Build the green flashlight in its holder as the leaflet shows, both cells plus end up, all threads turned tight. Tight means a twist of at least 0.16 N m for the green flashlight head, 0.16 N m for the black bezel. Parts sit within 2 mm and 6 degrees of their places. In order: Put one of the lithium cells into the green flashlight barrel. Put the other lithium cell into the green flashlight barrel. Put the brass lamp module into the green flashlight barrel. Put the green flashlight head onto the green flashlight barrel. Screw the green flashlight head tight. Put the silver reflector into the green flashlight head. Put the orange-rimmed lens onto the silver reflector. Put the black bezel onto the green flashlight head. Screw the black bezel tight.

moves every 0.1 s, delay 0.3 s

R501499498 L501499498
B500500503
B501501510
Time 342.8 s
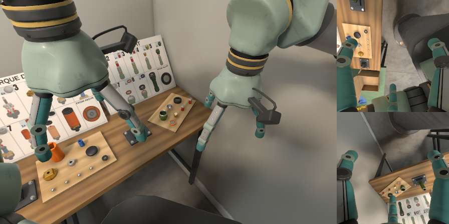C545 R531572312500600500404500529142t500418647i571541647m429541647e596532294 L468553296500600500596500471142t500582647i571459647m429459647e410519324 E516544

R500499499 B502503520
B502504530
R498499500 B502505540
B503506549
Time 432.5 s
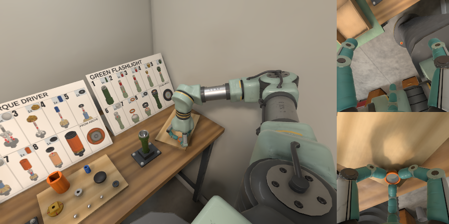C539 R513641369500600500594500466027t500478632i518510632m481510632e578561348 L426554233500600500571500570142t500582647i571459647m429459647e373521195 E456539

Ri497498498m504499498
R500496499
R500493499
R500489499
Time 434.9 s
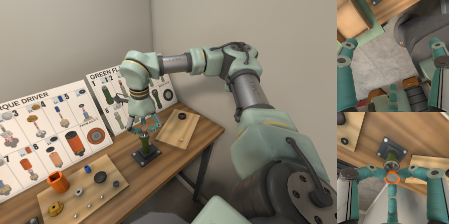C539 R476607353500600500572500569027t500478632i518510632m481510632e547545358 L426554233500600500571500570142t500582647i571459647m429459647e374521196 E456539

hold
R500500499
R500503499
R501507500
R501509500
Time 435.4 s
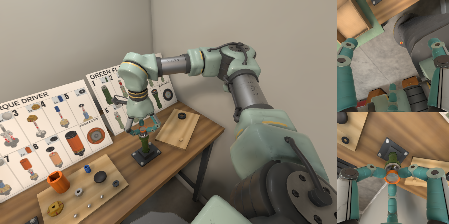C539 R476608353500600500570500571027t500478632i519510632m481510632e546545358 L426554233500600500571500570142t500582647i571459647m429459647e373521196 E456539

R501509500
R501507499
R500505499
hold
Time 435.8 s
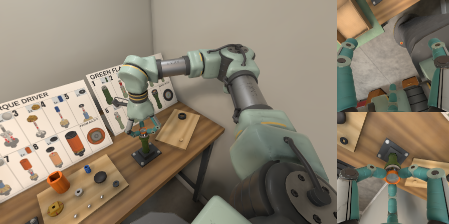C539 R476610353500600500570500571027t500478632i519510632m481510632e546546358 L426554233500600500571500570142t500582647i571459647m429459647e374521196 E456539

hold
Ri496498499
R501500499t500503499
Rt500503498i495497498m505497497
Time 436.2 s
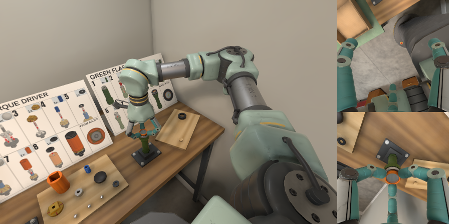C539 R476612353500600500570500571027t500478632i519510632m481510632e546548358 L426554233500600500571500570142t500582647i571459647m429459647e373521196 E456539

hold
R501500499500501500500t500502499i498498499m502499499
R501500499500502500500t500500501i500500501m500500501
R501500499500503500500t500498500i502501500m499501500
Rt500497500i503502500m497502500
R500500499t500495500i504502500m496502500
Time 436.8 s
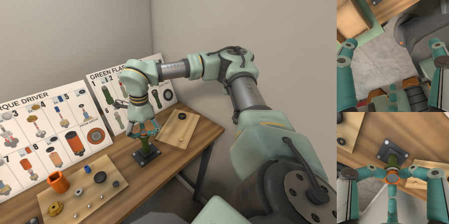C539 R476612353500600500571500571027t500478632i518509632m481510632e546548358 L426554233500600500571500570142t500582647i571459647m429459647e373521196 E456539

Ri504502500m496502500
Rm496502501
Rm496502501
Rm496502501
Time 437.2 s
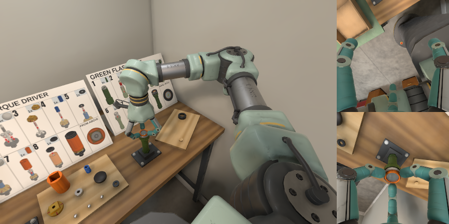C539 R476613353500600500572500569033t500474632i522511632m479511631e546548358 L426554233500600500571500570142t500582647i571459647m429459647e373521196 E456539

Rm496502502
Ri501501500m499501501
R501498499t500497500i503503500m498502500
R501493499500498500500t500493503i506505503m496503503
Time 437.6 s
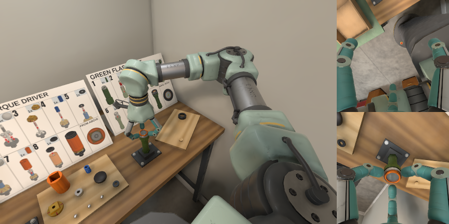C539 R476613353500600500572500569039t500472632i524512632m475513632e546548358 L426554233500600500571500570142t500582647i571459647m429459647e374521196 E456539

R502487500500497500500m496503503
R507484508500496500500
R515487519500496500500
R526495533500494500500
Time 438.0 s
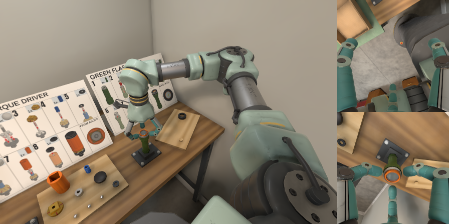C539 R476612353500600500572500570048t500468634i527515633m472515634e546548358 L426554233500600500571500570142t500582647i571459647m429459647e374521196 E456539

R534503544500491500500
R538511550500488500500
R539515552500487500500
R538519551501487500500
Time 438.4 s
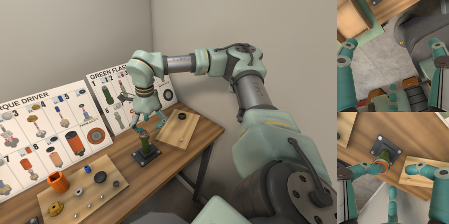C539 R481609361500600500567500574053t500465635i530517635m471517635e551546357 L426554233500600500571500570142t500582647i571459647m429459647e374521196 E456539

R538521550501487500500
R537523549501487500500
R537524549501487500500
R536525548501486500500
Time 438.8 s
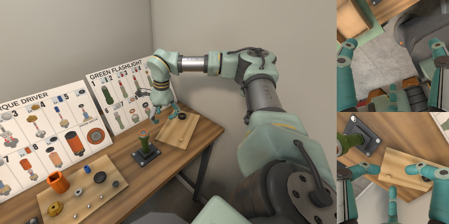C539 R494614379500600499556501583053t500465635i530517635m471517635e559548355 L426554233500600500571500570142t500582647i571459647m429459647e373521196 E456539

R536527547501487500500
R532526543501488499500
R528523537501489499500
R521518527501491500500
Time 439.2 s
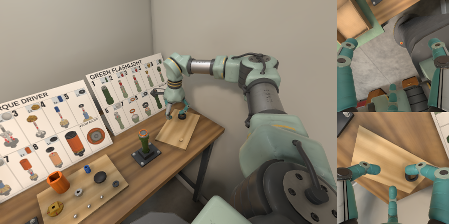C539 R506623396499600499542501591053t500465635i530517635m471517635e563552355 L426554233500600500571500570142t500582647i571459647m429459647e373521196 E456539

R515514519501494500500
R508508510
R504503504
hold
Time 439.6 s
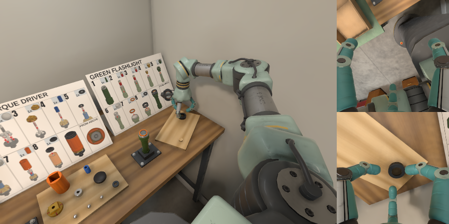C539 R515632409500600499530501595053t500465635i530517635m471517635e560556355 L426554233500600500571500570142t500582647i571459647m429459647e373521195 E456539

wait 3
R500498498
hold
hold
R500505498
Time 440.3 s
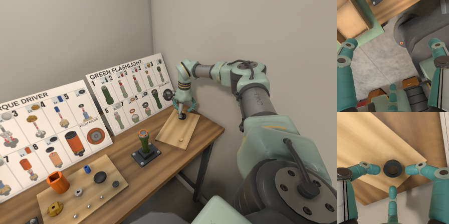C539 R517634411500600500529500596053t500465635i530517635m471517635e558557356 L426554233500600500571500570142t500582647i571459647m429459647e373521195 E456539

R500512498
R500517498500499500500
R499517499t500504498i496498498m503498497
R499514498t500506497m504498497
R499509498i496497498
Ri497498499m503498499
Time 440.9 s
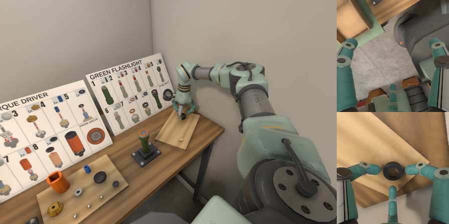C539 R517637411500600500529500596053t500465635i530517635m471517635e558559356 L426554233500600500571500570142t500582647i571459647m429459647e373521195 E456539

Ri495497500m505498500
R500498499m504498500
Rt500497501i499500499m501500499
Rt500500501i496498497m504498497
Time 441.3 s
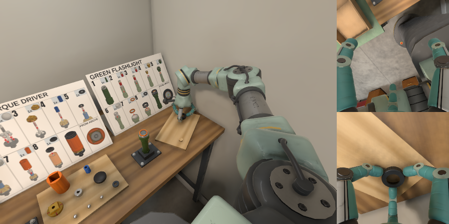C539 R517642411500600500528500596043t500471632i526515633m474515633e557561356 L426554233500600500571500570142t500582647i571459647m429459647e373521195 E456539

Rt500503499i492496495m507496496
R500496498t500506498i490495495m509495496
R500491498m509496496
R498483495i492496496
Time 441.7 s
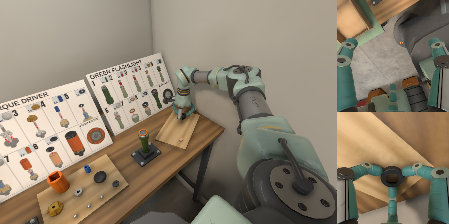C539 R517642411500600500528500596041t500470633i524513632m476513632e557561356 L426554233500600500571500570142t500582647i571459647m429459647e373521195 E456539

R494476489500498500500e504485500
R487471479500493500500
R479468469500486500500i492497496
R474466461500480500500
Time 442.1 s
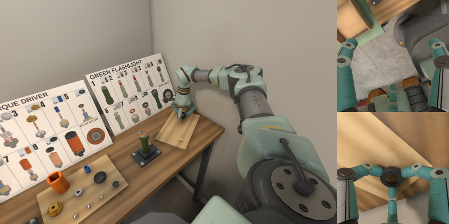C539 R516639410500600500528500596039t500471633i523512632m476513632e557560356 L426554233500600500571500570142t500582647i571459647m429459647e373521195 E456539

R470466456500476500500
R469468454500475500500
R468469454500475500500
R467470453500475500500
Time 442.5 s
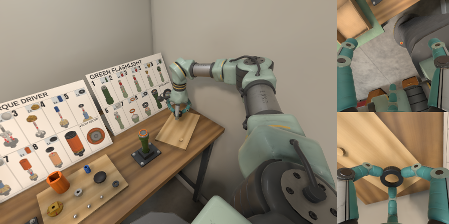C539 R509626403500600500512500599039t500471633i523512632m476513632e561552357 L425552236500600500572500569142t500582647i571459647m429459647e372519199 E456539

R467471453500475500500
R467472452499475500500
R467473452499475500500
R466475451499475500500
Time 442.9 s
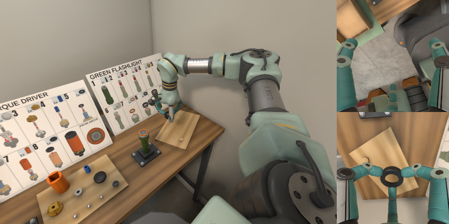C539 R500617390500600501486499599039t500471633i523512632m476513632e562547357 L425552236500600500572500569142t500582647i571459647m429459647e372519199 E456539

R466477451500475500500
R467481453500476500500
R471486457500478500500
R477495465500482500500
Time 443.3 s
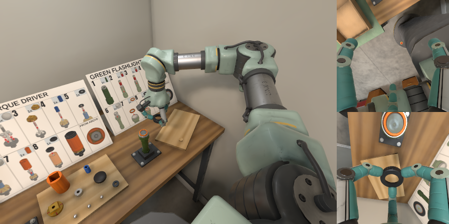C539 R488609374500600500457500590039t500471633i523512632m476513632e557542358 L425552236500600500572500569142t500582647i571459647m429459647e372519199 E456539

R484503476500487500500
R491507486499492500500
R496505493
hold
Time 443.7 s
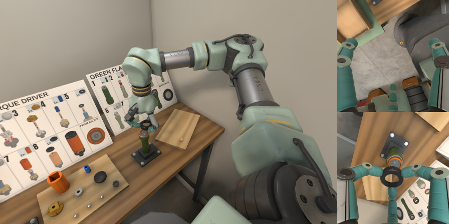C539 R477604358500600501433499574039t500471633i523512632m476513632e549538359 L425552236500600500572500569142t500582647i571459647m429459647e372519200 E456539

hold
hold
hold
hold
hold
